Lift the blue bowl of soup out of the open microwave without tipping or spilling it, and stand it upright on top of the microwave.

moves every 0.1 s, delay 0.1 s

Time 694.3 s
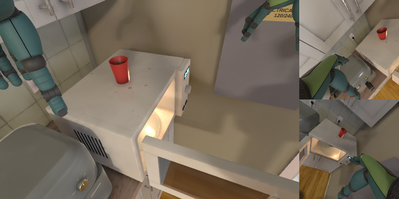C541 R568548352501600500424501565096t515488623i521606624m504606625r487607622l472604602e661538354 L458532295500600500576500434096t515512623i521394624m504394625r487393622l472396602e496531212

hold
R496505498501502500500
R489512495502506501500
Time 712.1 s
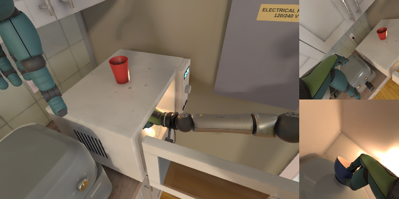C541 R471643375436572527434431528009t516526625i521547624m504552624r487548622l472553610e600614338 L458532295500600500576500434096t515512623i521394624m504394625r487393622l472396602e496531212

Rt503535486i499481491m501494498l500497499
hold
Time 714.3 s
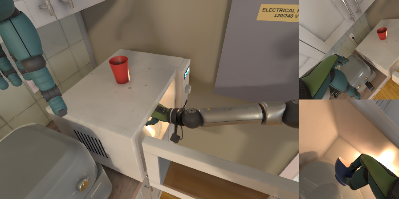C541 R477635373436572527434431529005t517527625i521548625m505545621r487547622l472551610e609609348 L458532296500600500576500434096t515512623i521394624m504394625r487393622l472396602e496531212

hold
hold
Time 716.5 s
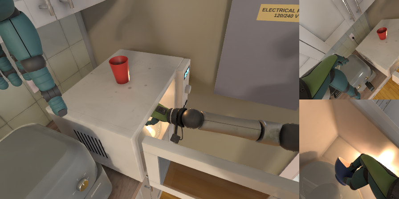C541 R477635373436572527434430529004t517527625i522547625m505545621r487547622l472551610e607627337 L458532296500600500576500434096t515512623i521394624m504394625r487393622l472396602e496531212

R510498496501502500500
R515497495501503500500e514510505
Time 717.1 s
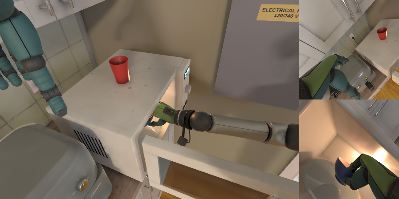C541 R486635371438572531435431532004t516526625i522547625m505545621r487547622l472551610e615632341 L458532296500600500576500434096t515512623i521394624m504394625r487393622l472396602e496531212

R534496489501506501500e528508511
R537495489501507500500
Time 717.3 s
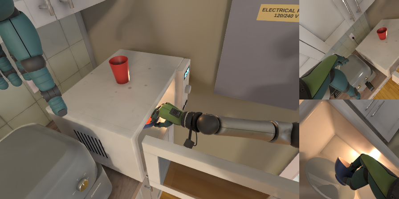C541 R492634369440572534437431535004t516526625i522547625m505545621r487547622l472551610e621633344 L458532296500600500576500434096t515512623i521394624m504394625r487393622l472396602e496531212

R537496489501507500500
R537496489502507500500
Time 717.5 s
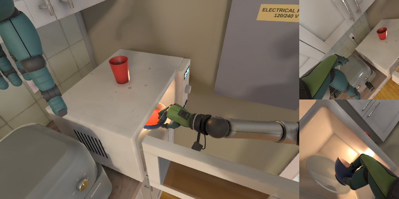C541 R500634367441572537439431538004t516527625i522547625m505545621r487547622l472551610e627636346 L458532296500600500576500434096t515512623i521394624m504394625r487393622l472396602e496531212

R537496489502507500500
R537496489501507500500e522512498
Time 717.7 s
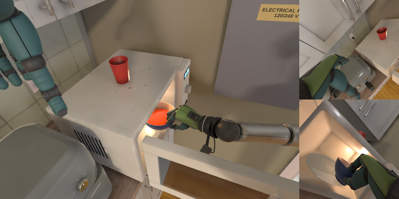C541 R509633365444572540440431541004t516526625i522547625m505545621r487547622l472551610e633640345 L458532296500600500576500434096t515512623i521394624m504394625r487393622l472396602e496531212

R537495489501508500500
R537494489501508500500
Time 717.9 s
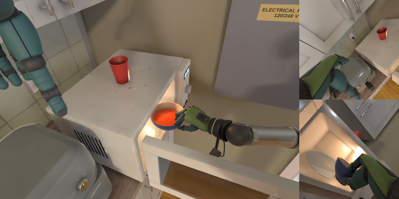C541 R517633363446572543442431544004t516526625i522547625m505545621r487547622l472551610e638642345 L458532296500600500576500434096t515512623i521394624m504394625r487393622l472396602e496531212

R537492489502508500500
R534486490502507500500e514504499
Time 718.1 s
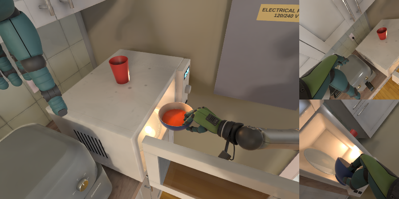C541 R525632361449572546445431547004t516526625i522547625m505545621r487547622l472551610e642645344 L458532296500600500576500434096t515512623i521394624m504394625r487393622l472396602e496531212

R531480491501507500500e507499502
R525473492501507500500
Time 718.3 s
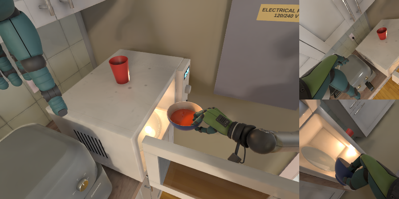C541 R533629359451572549447431550005t516526625i522547625m505545621r487547622l472551610e645646344 L458532296500600500576500434096t515512623i521394624m504394625r487393622l472396602e496531212

R519467494502507500500
R511461496502505500500
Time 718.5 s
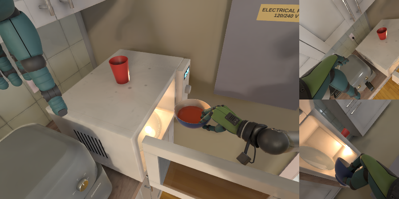C541 R539624357454573551450431553005t516526625i522547625m505545621r487547622l472551610e646646344 L458532296500600500576500434096t515512623i521394624m504394625r487393622l472396602e496531212

R506459498501504500500e478482510
R502459498501504500500e476478510
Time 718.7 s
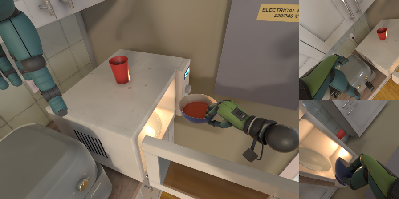C541 R541617357457572554452431554004t516526625i522547625m505545621r487547622l472551610e642644345 L458532296500600500576500434096t515512623i521394624m504394625r487393622l472396602e496531212

R500460499501504500500e474478509
R498459499501503500500e474477507
